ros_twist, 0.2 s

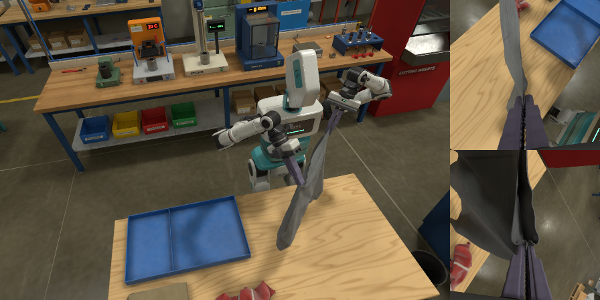R 582 -202 552, 60 29 -75, 64 39 66, 3. L 362 36 560, 20 -37 -91, -71 -69 13, 4. Base. Camera 1160 -601 1386, -70 14 -70, 24 97 -4

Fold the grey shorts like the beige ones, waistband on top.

right_twist: {linear: {x: -0.001, y: -0.009, z: 0.012}, angular: {x: 0.00, y: 0.00, z: 0.00}}
right_gripper: {position: 0.005}
left_twist: {linear: {x: -0.005, y: -0.007, z: 0.003}, angular: {x: -0.02, y: -0.03, z: 0.03}}
left_gripper: {position: 0.005}
cmd_vel: {linear: {x: 0.000, y: 0.000}, angular: {z: 0.00}}
